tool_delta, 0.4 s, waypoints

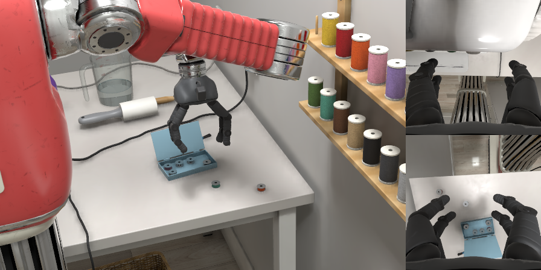R -51 743 1298, 6 96 -27, -97 0 -24, 80, tips 18 -51 147, 18 45 146, -18 45 146, -18 -45 146. L -502 634 1259, 0 100 0, 96 0 27, 126, tips 18 74 147, 18 -74 147, -18 -74 147, -18 74 147. Camera 878, -3 49 87, 100 6 0

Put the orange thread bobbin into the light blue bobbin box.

R516414563500503501475t500514490i500489487m500489487r500511487 L500500500
